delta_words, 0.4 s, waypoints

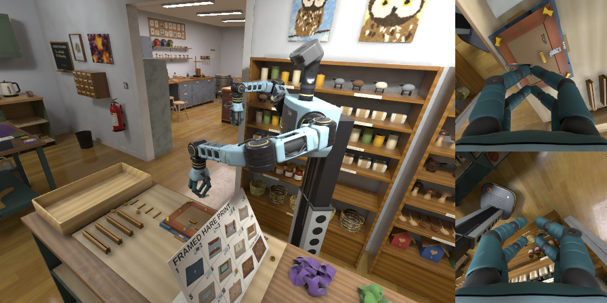R 69 414 1328, 0 100 0, -43 0 90, 12, tips 18 -14 131, 19 14 131, -19 14 131, -19 -14 131. L -104 584 800, 1 100 0, -85 1 -53, 0, tips 19 8 131, 19 -8 131, -19 -6 130, -19 6 130. Base. Camera 787, 2 42 91, 100 -4 0

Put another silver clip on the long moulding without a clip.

R right 0 close 1i500500500m500500500r500500500 L left 19 down 97 away 48 ccw 22t500492497i500511495m500510495r500490495
